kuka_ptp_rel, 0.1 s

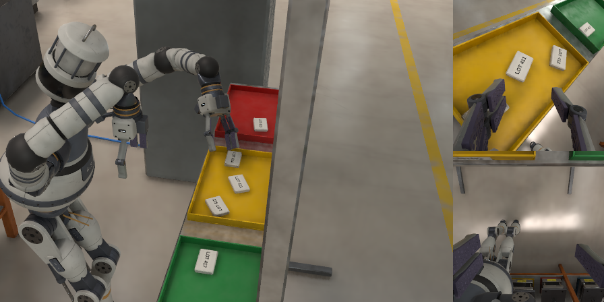R joints 170 40 64 83 -44 -115 42, 323 -245 1162, 0 0 -100, 0 -100 0, 120. L joints 132 21 89 71 -62 -64 15, 521 -27 1094, 32 -60 -73, -66 -70 28, 65. Torso joints 417. Camera 706 -1255 1972, -11 80 -59, 99 16 4

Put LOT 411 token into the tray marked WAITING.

R: PTP_REL {A1 -0.04, A2 -0.03, A3 -0.01, A4 -0.05, A5 -0.01, A6 0.01, A7 -0.03}
R: GRIP(120.0)
L: PTP_REL {A1 -0.41, A2 -3.67, A3 -0.12, A4 -5.40, A5 -0.45, A6 -1.75, A7 -6.87}
